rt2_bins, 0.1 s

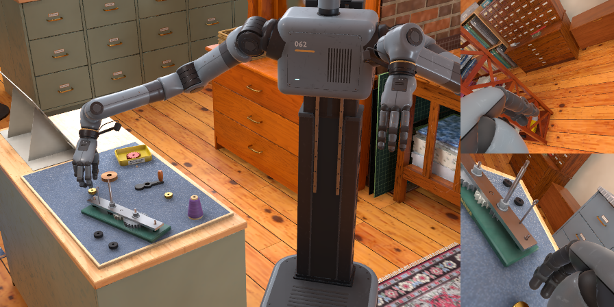R 319 -727 63, 0 1 -100, 100 4 0, 38, tips 17 20 124, 26 74 124, 6 74 124, -13 40 67. L 561 216 437, 0 1 -100, -100 1 0, 96, tips 17 13 122, 29 -106 123, 6 -107 125, -18 -107 121. Base. Camera 1977 252 1094, -85 -26 -45, -27 96 -3

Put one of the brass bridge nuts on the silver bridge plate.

0 128 128 126 128 128 128 155 128 128 128 128 128 128 128 128 128 128 128 128 128 128 128 128 128 128 0 128 128 128 128 128 128 128 128 128 128 128 128 128 128 128
